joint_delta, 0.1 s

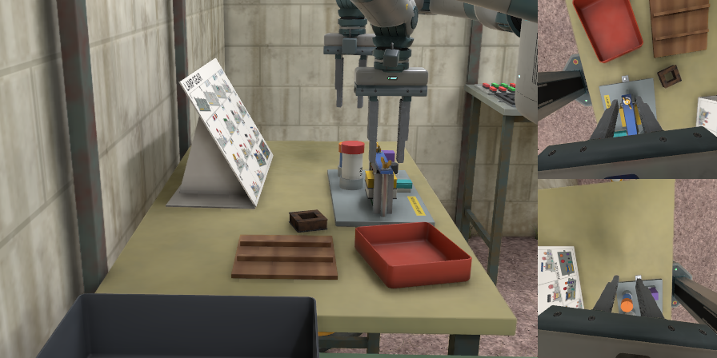R joints 99 77 -96 131 -87 91 -23, 425 -401 168, 0 0 -100, -97 23 0, 39. L joints 106 11 -108 129 -87 69 25, 385 -14 135, 1 0 -100, 100 -1 1, 41. Torso joints 740. Base. Camera 562 1195 454, 4 -96 -29, -100 -4 0

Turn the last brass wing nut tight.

R500499500500500500501500 L500515497495502501499500 B500500500
